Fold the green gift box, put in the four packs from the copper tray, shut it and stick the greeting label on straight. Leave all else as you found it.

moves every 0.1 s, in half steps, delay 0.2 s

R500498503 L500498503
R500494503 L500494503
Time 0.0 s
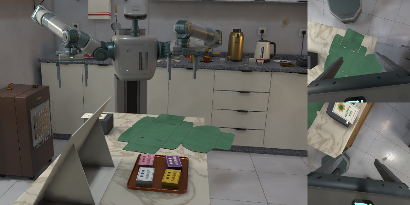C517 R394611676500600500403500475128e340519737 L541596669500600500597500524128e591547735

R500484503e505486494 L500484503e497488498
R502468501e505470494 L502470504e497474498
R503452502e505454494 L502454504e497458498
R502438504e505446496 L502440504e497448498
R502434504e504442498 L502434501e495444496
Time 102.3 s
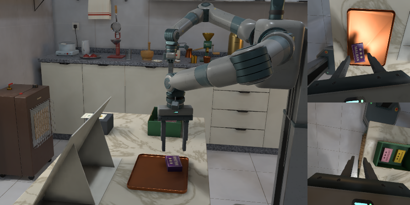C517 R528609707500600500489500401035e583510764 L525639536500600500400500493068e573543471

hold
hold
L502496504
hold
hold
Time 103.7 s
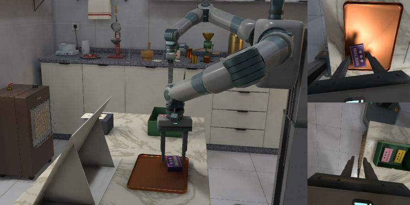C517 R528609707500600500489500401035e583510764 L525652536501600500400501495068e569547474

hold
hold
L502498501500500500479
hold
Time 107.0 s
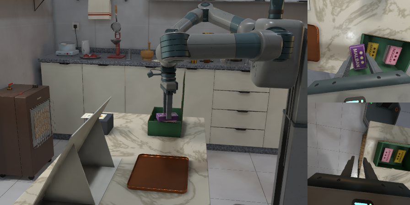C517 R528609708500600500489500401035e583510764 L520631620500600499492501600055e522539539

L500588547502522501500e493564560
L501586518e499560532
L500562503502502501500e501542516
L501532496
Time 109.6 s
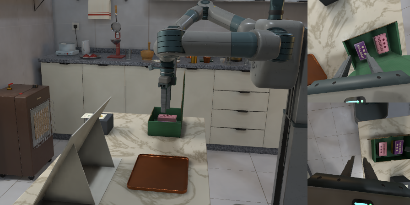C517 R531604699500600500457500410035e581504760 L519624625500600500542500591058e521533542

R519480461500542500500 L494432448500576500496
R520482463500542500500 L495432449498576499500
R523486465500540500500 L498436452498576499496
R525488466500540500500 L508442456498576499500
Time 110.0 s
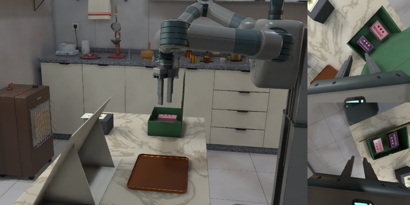C517 R534600692500600500434500425035e579500756 L517611616499600500580500560051e524526533

R529492467500540500500 L519448461500576500496e519474461
R534496468500542500500 L535458469500576500500
R535498469500542500500 L549468474499574502496
R537500470500542500500 L563478482499574502500
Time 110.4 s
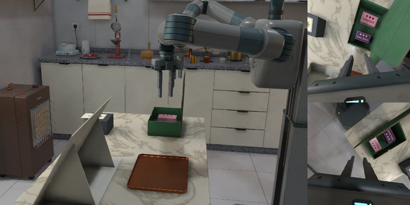C517 R537599687500600500420500441035e578497753 L519603610499600500597501525043e528522525

R537500470499542502500 L574486487498576499497
R537500470499542502500e493480480 L582492491498576499500
R536500472500540500500 L580494492498572499500
R525500479500528500500 L559496494500550500500
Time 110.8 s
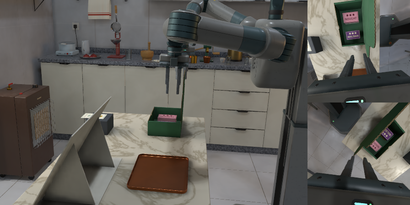C517 R544599681499600500406499465035e577494750 L531600606499600500597501476036e529521522

L532496497
Le500496503
R503498500
hold
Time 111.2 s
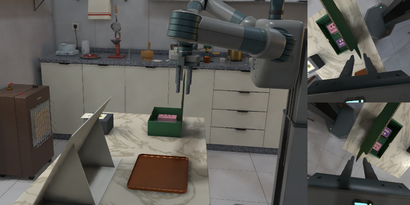C517 R547599679499600500403499477035e576492748 L538599606498600500589502455036e529521522

hold
hold
L503498500
R502498497 L503498502
L503498502500502500500
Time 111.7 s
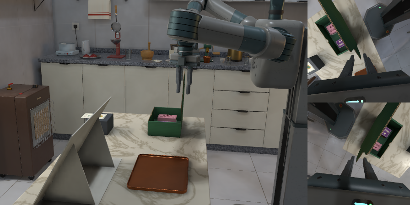C517 R547599679499600500403499477035e576491748 L538599606499600500589501455036e529520522

hold
hold
hold
R503524500 L500524500
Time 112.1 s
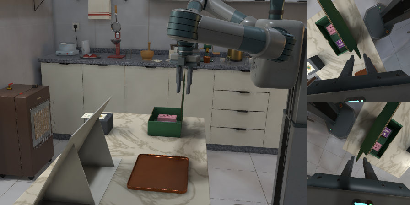C517 R547599678499600500403499477035e576491748 L538599606499600500589501454036e529520523

R502550501 L499550502
R502570501500502497500 L499570502
R499570502498502499489 L497572500498500499488
R497550500e478546503 L496550502
R497526500500500500477e486532502 L496526502500500500484
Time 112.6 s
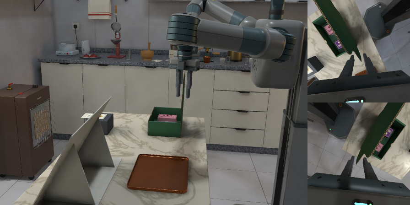C517 R547607679500600500403500477035e571498747 L538607606499600500589501454036e527527524

R493506500 L493506502
R492500501500500500494 L493500502502502501495
R488500499500496500495 L489498504500504500495
R488500499500490500500 L488498503500512500500
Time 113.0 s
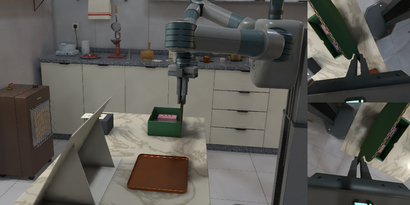C517 R545612679500600500403500478003e570501747 L536612607500600500589500454004e527529524

R485500497502472501500 L487498508500528500500e497494510
R485500494502456501500 L486498509499544502500
R483500493502442501500 L487498510499556502500
R484498491499438502500 L488498513500562503500
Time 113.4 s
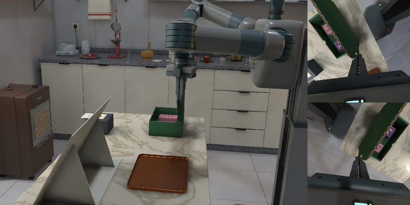C517 R543612678500600500406501466003e569502747 L534612608500600500582500443003e527528525

R486498489499436502500 L489498514502564501500
R487498488499438502500e490508490 L491498516502564501500
R488498486499438502500e490506490 L493498517502562501500
R489498484499438502500e488506486 L494498518502562501500
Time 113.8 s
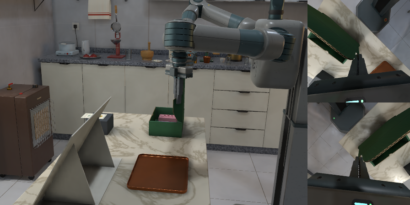C517 R540612677500600500424500435003e567504746 L532612610500600500557500418003e526529527

R490498483500436500500 L497498518502562501500
R493498482500436500500 L497498518502562501500
R493498482500438500500 L499498519500562500500e493498520
R496498482499438502500 L501498518500562500500e493496522
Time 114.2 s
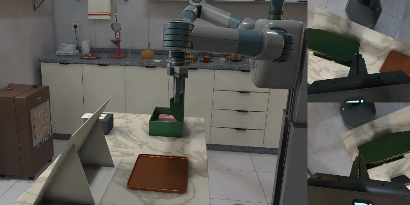C517 R539612675500600500449500414003e565504744 L530612612500600500528500404003e525529529

R497498480499438502500 L501498518500562500500
R496500482500442497500 L500500517501558498500
R483506490496460482500 L487506515500540483500
R468514499495480464500 L472512511497520463500
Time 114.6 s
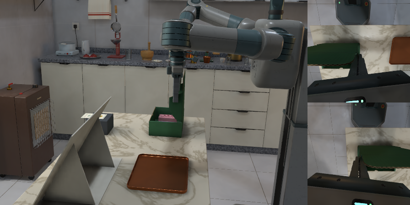C517 R537612672500600500482500402003e564506742 L530612615500600500493500400003e524529533

R458522504492494450500 L460520507495504449500
R455528507492500444500 L455526507494500444500
R456532505493502442500 L456530505494500444500
R461534506493502442500 L459534505493500445500
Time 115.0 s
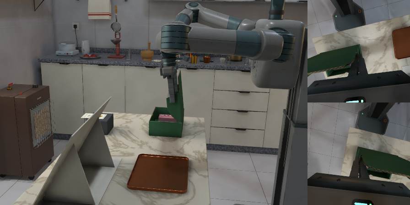C517 R531615672525597498495499400004e558515738 L524615617525597497480502402003e522535537

R465536504492500444500 L464536505493500445500
R468540503492500444500 L465542504492500447500
R469552502494500451500 L466552505493500452500
R469562502494500458500 L468562503495500459500
